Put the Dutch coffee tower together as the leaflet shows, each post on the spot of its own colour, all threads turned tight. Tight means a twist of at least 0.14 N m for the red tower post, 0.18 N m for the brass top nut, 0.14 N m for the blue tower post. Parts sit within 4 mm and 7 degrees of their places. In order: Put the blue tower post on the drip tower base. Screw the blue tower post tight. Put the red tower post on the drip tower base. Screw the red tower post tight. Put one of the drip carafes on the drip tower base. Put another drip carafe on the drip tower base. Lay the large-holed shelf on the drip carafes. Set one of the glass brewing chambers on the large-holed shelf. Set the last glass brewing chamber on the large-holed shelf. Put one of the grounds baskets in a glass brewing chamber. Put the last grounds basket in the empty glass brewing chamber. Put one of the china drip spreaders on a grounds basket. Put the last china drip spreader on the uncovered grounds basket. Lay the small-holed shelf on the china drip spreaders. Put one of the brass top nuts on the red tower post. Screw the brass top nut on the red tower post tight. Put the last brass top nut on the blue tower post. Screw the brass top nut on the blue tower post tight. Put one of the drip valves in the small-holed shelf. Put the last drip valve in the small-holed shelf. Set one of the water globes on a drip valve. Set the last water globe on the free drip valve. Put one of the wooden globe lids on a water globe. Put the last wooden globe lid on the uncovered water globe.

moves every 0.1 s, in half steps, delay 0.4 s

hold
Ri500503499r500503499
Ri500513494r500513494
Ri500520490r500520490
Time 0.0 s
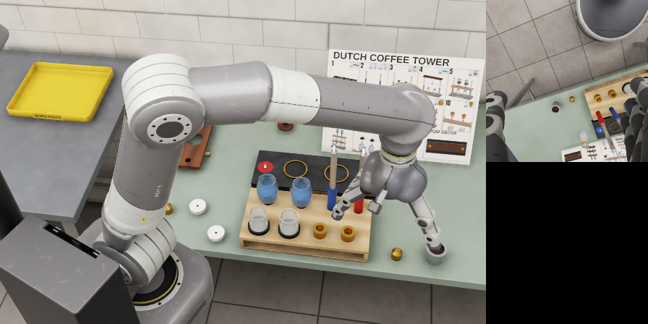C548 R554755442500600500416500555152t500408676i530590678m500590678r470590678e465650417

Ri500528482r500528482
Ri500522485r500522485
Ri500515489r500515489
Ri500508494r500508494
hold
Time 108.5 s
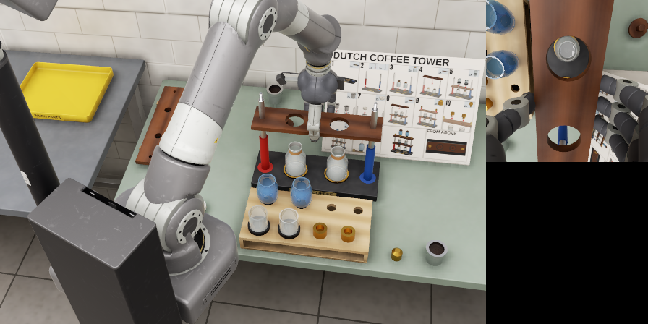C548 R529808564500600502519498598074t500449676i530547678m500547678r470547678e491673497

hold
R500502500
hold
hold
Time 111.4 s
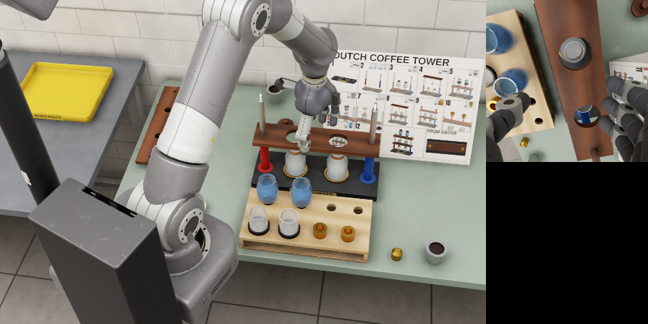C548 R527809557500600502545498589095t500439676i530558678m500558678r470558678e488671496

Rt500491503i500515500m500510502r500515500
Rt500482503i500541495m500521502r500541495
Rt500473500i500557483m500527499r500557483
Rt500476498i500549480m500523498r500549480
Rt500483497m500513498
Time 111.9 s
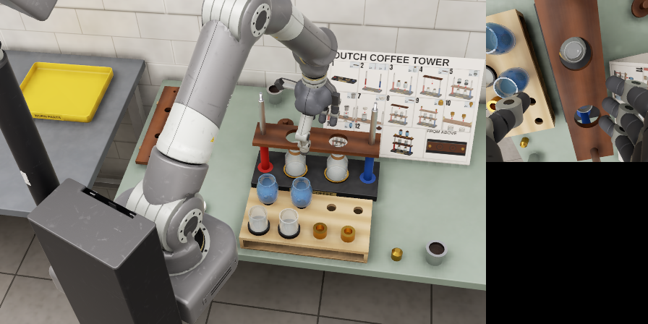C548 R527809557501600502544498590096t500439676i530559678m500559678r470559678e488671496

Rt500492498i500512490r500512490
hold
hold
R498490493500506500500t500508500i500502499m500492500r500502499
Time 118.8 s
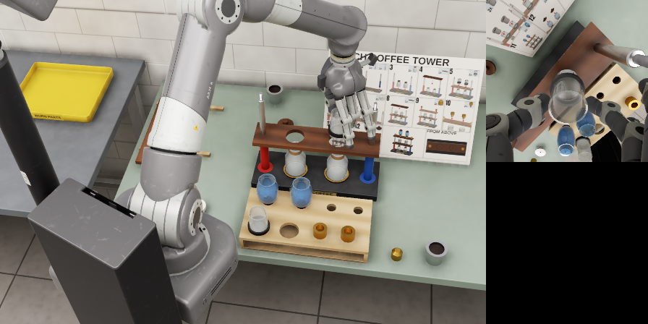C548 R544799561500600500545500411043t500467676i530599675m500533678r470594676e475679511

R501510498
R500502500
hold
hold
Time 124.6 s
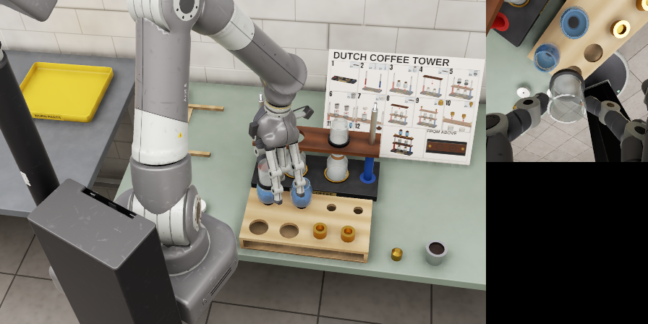C548 R498799524485599493546501411043t500466676i530601674m500532678r470602673e459657487

R541476601
R531492572
R517508542
R507524519
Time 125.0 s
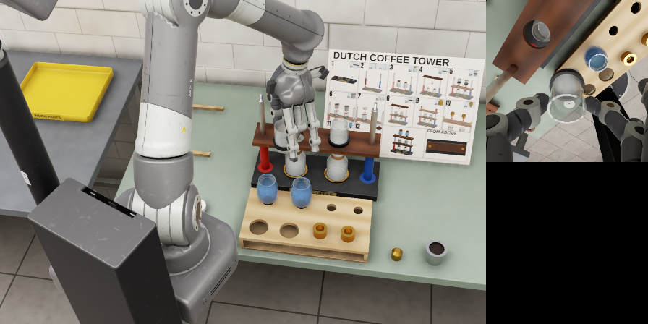C548 R509791549485598492546500411043t500466676i530599675m500532678r470599675e462665499

R502532504
R500524500
hold
hold
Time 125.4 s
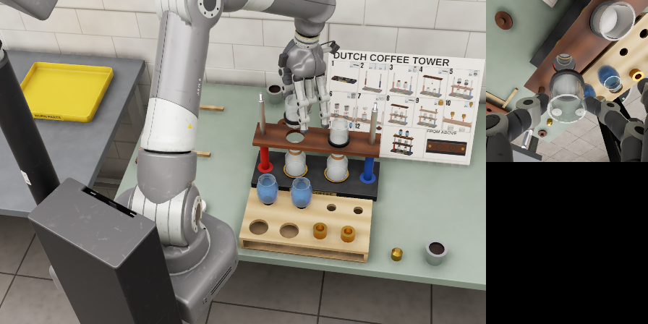C548 R516789565484598491545499411043t500466676i530598675m500532678r470598675e466674509

hold
R497510500
R494524501
R494532501
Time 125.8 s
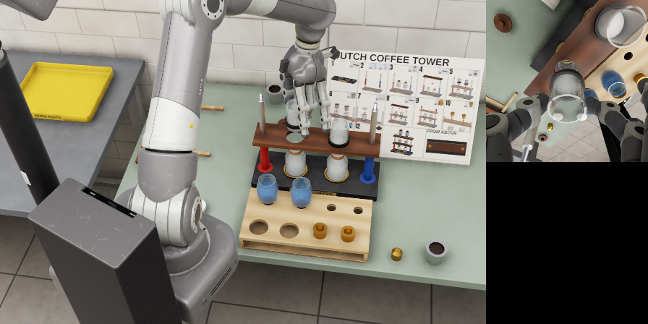C548 R516794566484598492545500411043t500466676i530598675m500532678r470598675e467676511

R500534500
R501538498
R500538500
R500532500
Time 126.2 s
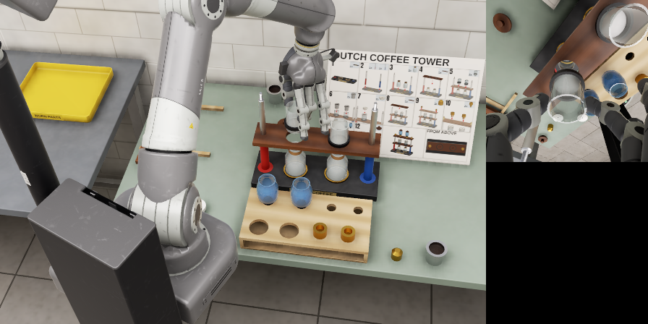C548 R515797566484598492545500411043t500466676i530598675m500532678r470598675e467677512

R500522500
hold
R501502498
hold
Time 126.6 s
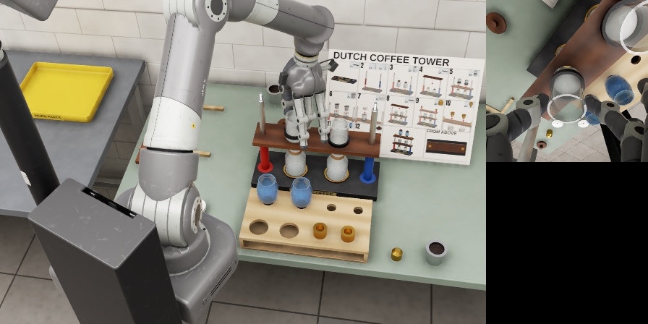C548 R515805566484598492545500411043t500466676i530598675m500532678r470598675e468680515

hold
Rt500507498i500499500m500488497
Rt500502499m500496499
R500500500t500499500i500501500m500501500
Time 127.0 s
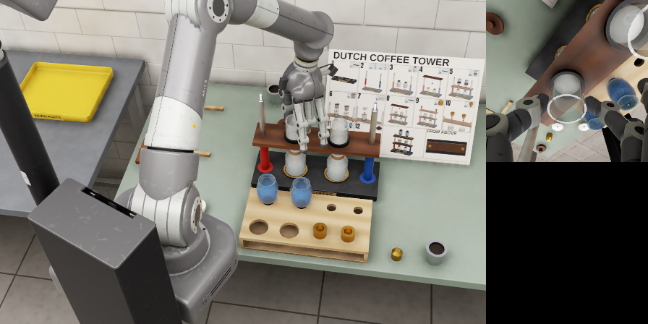C548 R515808566485598492545500411043t500466676i530598675m500532678r470598675e468682516

R500496500t500498500i500501500m500502500
R500482500t500497500m500503500
R500464500t500496500m500504500
R501456498t500489500i500512492m500511500r500513492
R505456494i500519488r500516490
R523468475i500520487r500516490
R544480456501498498500i500515489r500515489
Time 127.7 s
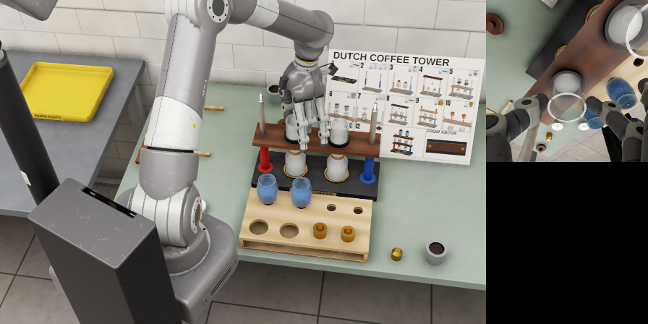C548 R515806566485598492545500411048t500463676i530599675m500535678r470598675e468681515

R565496434503498497500i500509493r500511491
R578508419503498497500r500508493
R582522414501498496500i500505496r500505496
R582530417502498494500
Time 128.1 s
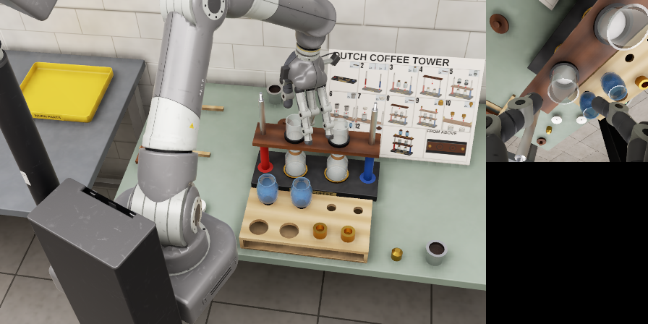C548 R518797564485599492545500411066t500454676i530615665m500544678r470612667e468676511

R582536420502498494500
R585540420501498496500
R584542424501500496500i500502498
R584542427502502494500
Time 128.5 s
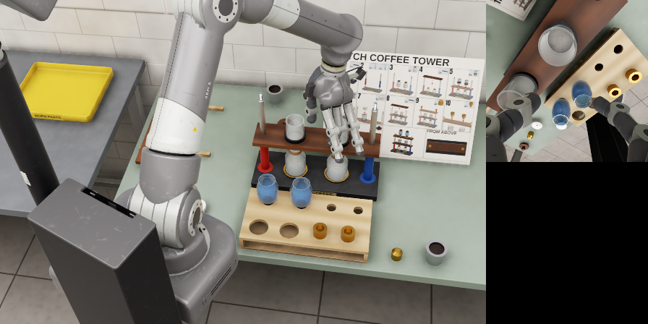C548 R534799547488599494547500412069t500453676i530623658m500545678r470623658e475674506

R587542427502502494500
R587542427502502494500
R587546427502502494500
R586546428504502493500
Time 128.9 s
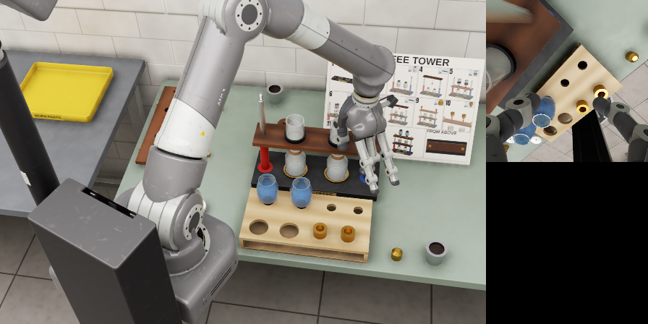C548 R552808530491599495548500412069t500453676i530623659m500545678r470625657e487677504

R586544428504502493500
R586544428502502494500
R586544431502502494500
R578544437502502494500
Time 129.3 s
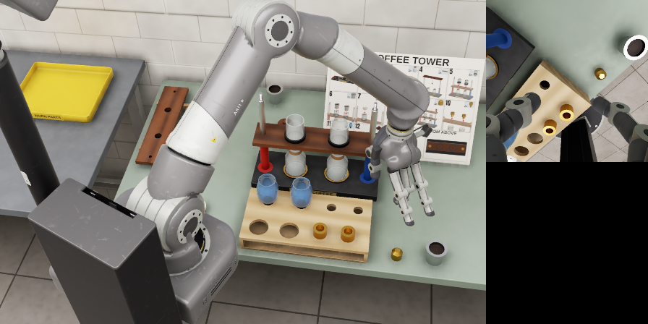C548 R571817514494600497547500411069t500453676i530623659m500545678r470625657e502684500

R557540451
R534538471501500496500
R516536490
R504534498
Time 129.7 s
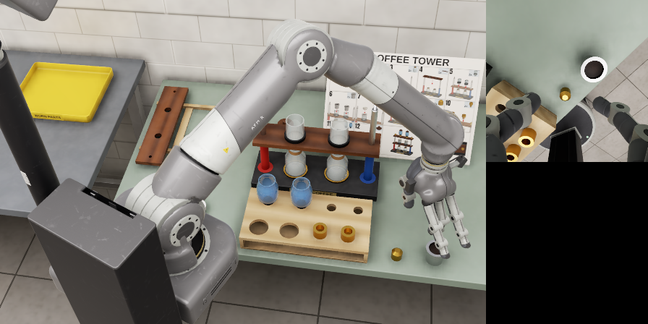C548 R590828498497600499545500411069t500453676i530623659m500545678r470625657e517695494

R499522502
hold
hold
R500498500
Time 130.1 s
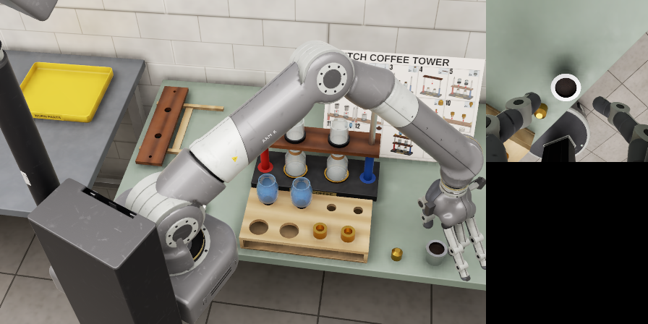C548 R599836490499600500545500411069t500453676i530623659m500545678r470625657e525703490

R500502500t500504500i500502498m500496500
R499518502t500505500m500495500
R497536503
R499544502t500505500m500495500
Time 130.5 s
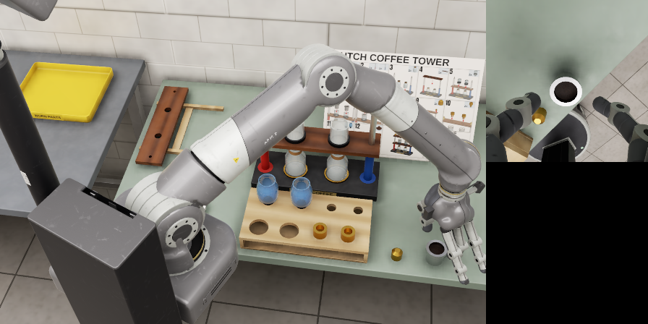C548 R599839490500600500545500411069t500453676i530623659m500545678r470625657e525705490

R500540500t500505500m500495500
R498524499t500505500m500495500
Rt500505500m500495500
Rt500505500m500495500
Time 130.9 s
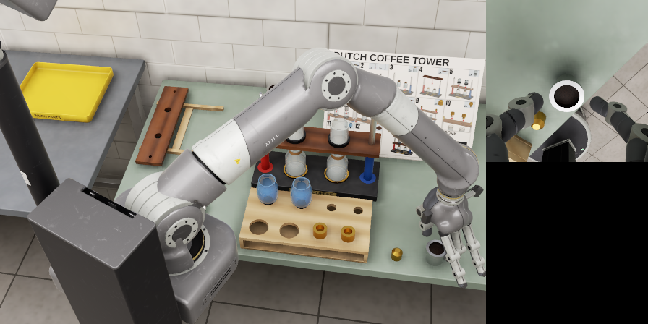C548 R599845491500600500545500411061t500457676i530622659m500541678r470625657e526707490

Rt500505500m500495500
Rt500501500m500498500
Rt500504499i500501499m500492498r500498502
Rt500508498i500497503m500486496r500494505
Rt500510498i500493506m500485496r500492507
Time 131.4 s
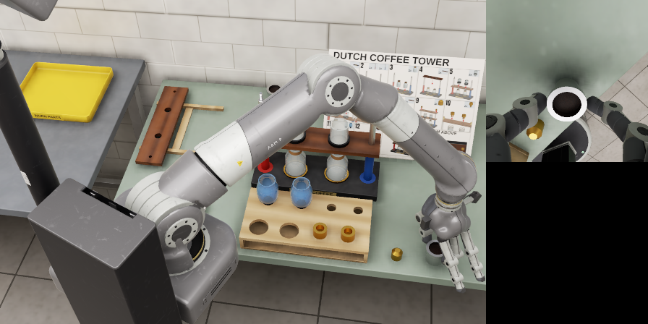C548 R599849491500600500545500411049t500462676i530622660m500535678r470625657e528711490

R500496500t500511497i500491507m500485496r500492507
R500480500i500491507r500492506
R497462503t500510498i500493505r500492506
R488448514i500495503r500493505
R476442529r500492505
R458434554i500497502r500495503
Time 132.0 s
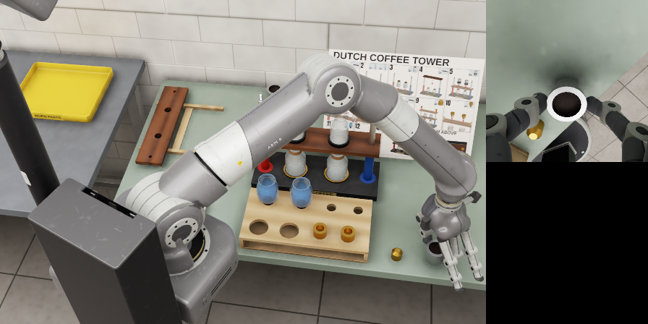C548 R599849491500600500545500411046t500464676i530616664m500533678r470618663e528711490

R441428571i500494503r500496502
R434426580r500496502
R433426584i500496502r500495502
R434426583i500495502r500495503
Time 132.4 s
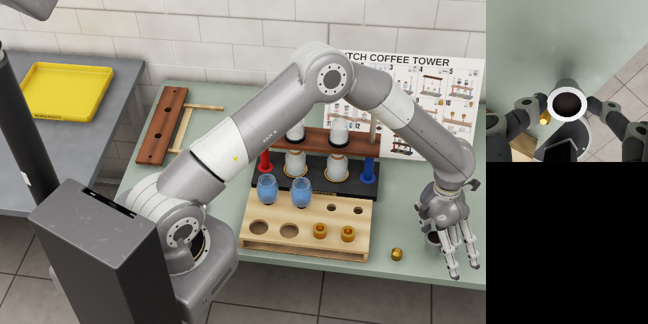C548 R596838494500600500545500411046t500464676i530608670m500534678r470609670e523703492

R434426583i500495503r500495503
R434428583r500495502
R434428583i500495502r500498501
R434428583i500498500r500499500
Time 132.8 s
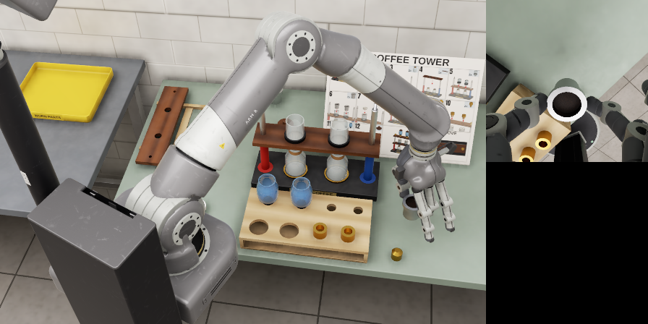C548 R583822511501600500545499411046t500464676i530602673m500534678r470603673e508689499

R434428583i500499500r500498501
R435430584i500499500
R435434584
R438440581
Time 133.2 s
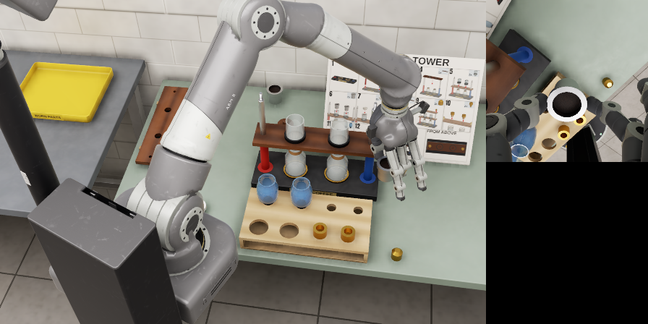C548 R568806529501600500545499411046t500464676i530597676m500534678r470597676e492679503

R446450572
R461474550502500501500
R476500532
R490522515
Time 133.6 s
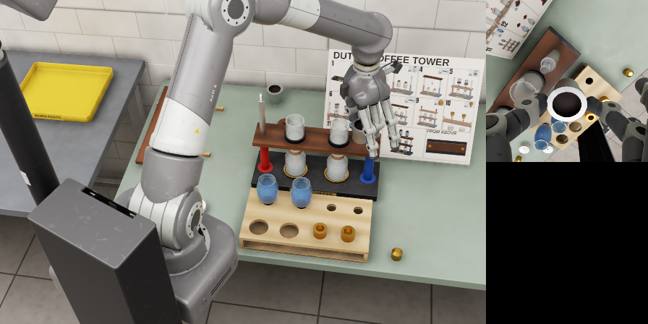C548 R554791548501600500545499411046t500464676i530595676m500534678r470596676e478674505

R497532503
R501522498
R501506498
hold
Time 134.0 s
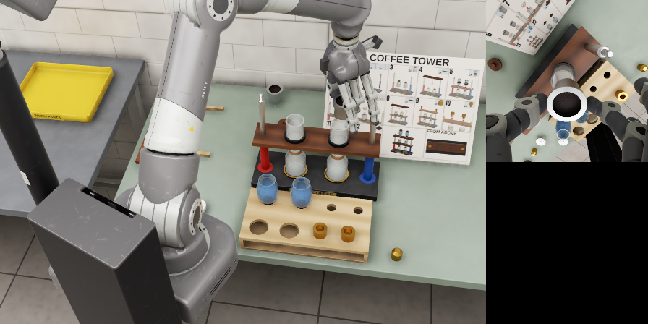C548 R544784559500600500545500411046t500464676i530594676m500534678r470595676e472673507

hold
R497502503
R495506503
R496512502
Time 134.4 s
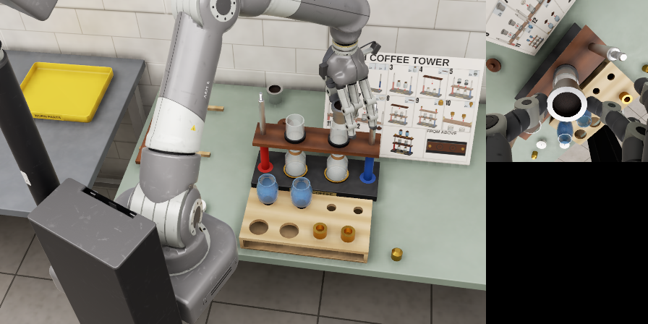C548 R544789560500600500545500411046t500464676i530594676m500534678r470595676e473675508

R500520500
R501528498
R500534500
R500540500
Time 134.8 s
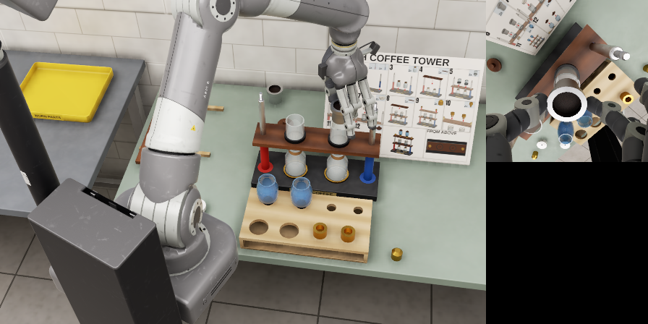C548 R544790560500600500545500411046t500464676i530594676m500534678r470595676e473675508

R500544500
R500534500
R498522499
R498510499
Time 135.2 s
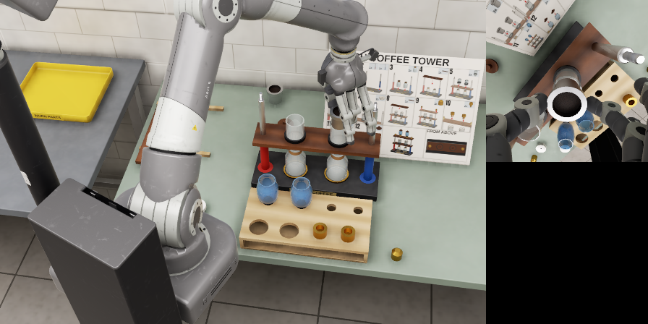C548 R544795560500600500545500411046t500464676i530594676m500534678r470595676e474677510

hold
R500500500
hold
Rt500507499m500489498
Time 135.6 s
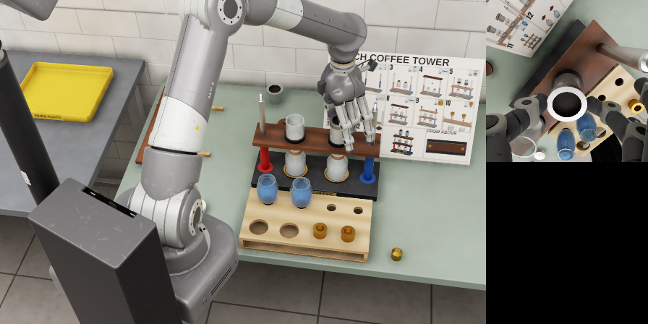C548 R543803561500600500545500411046t500464676i530594676m500534678r470595676e475681513

Rt500503499m500496499
Rt500499500m500501500
Rt500498500m500502500
R500496500t500497500m500503500
R500480500t500495500m500504500
R500464500t500490500i500514493m500510500r500514492
R495460503500496500500i500517491m500508500r500520488
R482466509499490502500i500521488r500522486
R455474525497474503500t500497500i500518488r500516489
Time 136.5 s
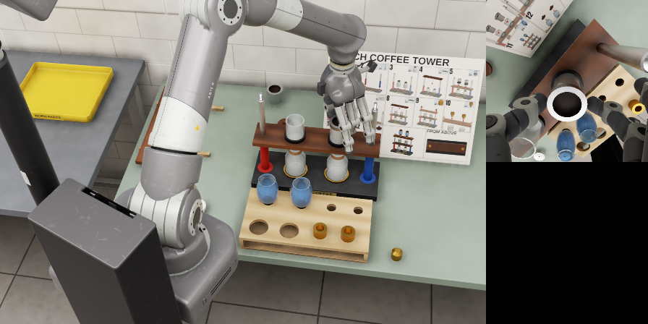C548 R543803560500600500545500411051t500462676i530594676m500536678r470595676e475681513

R427484544496454505500i500513490r500511491
R417492559493434505500i500508493r500507494
R421500570492418506500
R437510573492406506500
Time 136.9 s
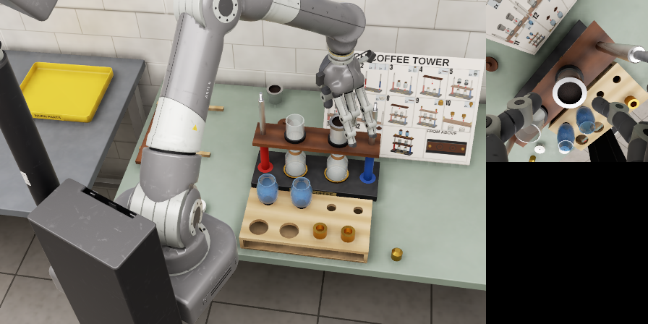C548 R542795561500600500548500412067t500453676i530610668m500544678r470612667e473677510

R450516570491400505500i500502499
R458522569490398502500r500501499
R461528569492398501500
R462534567493398499500
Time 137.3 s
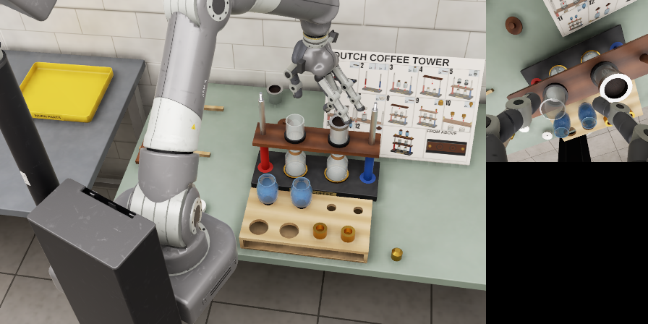C548 R525793574497600495583499445069t500453676i530623658m500545678r470623658e469678512

R465536567493398496500i500501499
R468540570494398495500
R471542572495396493500
R478544573498396493500
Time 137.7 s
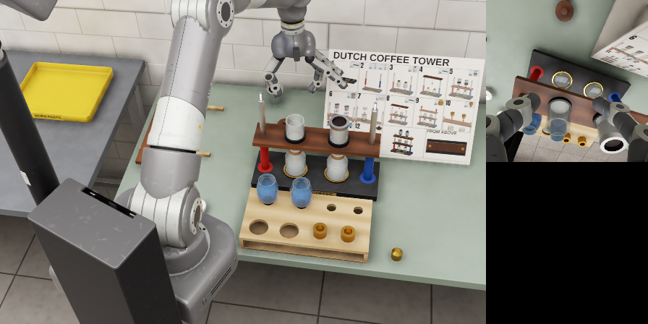C548 R515798589503599487598500520069t500453676i530624658m500545678r470624657e470687520

R483546574499398492500
R486548577502398491500
R489550579502396491500
R493550577505398491500
